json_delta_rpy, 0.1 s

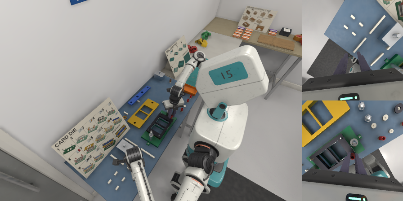R 327 -85 971, 0 0 -100, -71 -70 0, 18. L 311 385 1001, 0 0 -100, 70 -71 0, 38. Base. Camera 126 569 1896, 33 -57 -75, -86 -51 2

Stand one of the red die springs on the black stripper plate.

{"right": {"position": {"x": 0.3, "y": -0.1, "z": -4.3}, "grip": 0.00}}
